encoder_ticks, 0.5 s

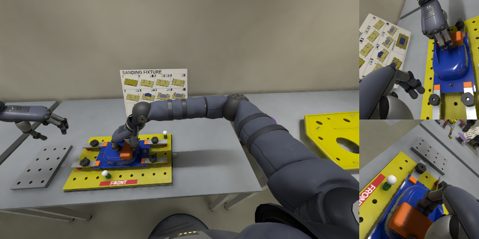R joints 80 12 -90 94 79 -51 2, 455 137 123, -1 1 -100, 17 99 1, 36, tips 16 23 123, 24 74 125, 6 74 125, -10 43 56, -22 42 51. L joints 77 71 -66 87 116 -81 -56, 510 373 233, -1 0 -100, -33 94 0, 45, tips 15 -17 124, 24 -77 126, 6 -76 125, -10 -40 66, -21 -39 59. Torso joints 737. Base. Head -14 46. Camera 127 -18 599, 67 -16 -72, -24 -97 0
2953,2188,1024,3116,2951,1471,2065,36,16,23,123,24,74,125,6,74,125,-10,43,56,-22,42,51,2929,2858,1293,3033,3368,1130,1413,45,15,-17,124,24,-77,126,6,-76,125,-10,-40,66,-21,-39,59,737,0,0,2048,1892,2572

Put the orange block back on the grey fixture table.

2984,2262,1039,3194,2999,1447,2047,21,19,55,112,22,58,121,6,57,120,-11,43,56,-22,42,51,2931,2857,1293,3035,3367,1130,1416,45,15,-16,124,24,-77,126,6,-76,125,-10,-40,65,-22,-39,59,736,0,0,2048,1893,2573
